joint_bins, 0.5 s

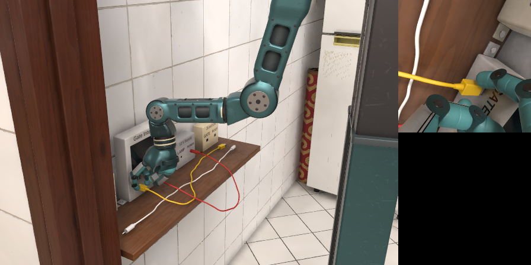R joints -4 6 80 9 -94 21, 464 29 46, 49 -7 -87, 82 -30 49, 35, tips 0 29 105, 21 12 152, -21 12 152. Torso joints 795. Base. Camera 12 959 611, 28 -89 -36, -96 -29 -1

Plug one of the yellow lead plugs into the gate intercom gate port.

118 124 131 117 128 132 60 128 128 128 128 128 128 128 128 128 128 128 128 128
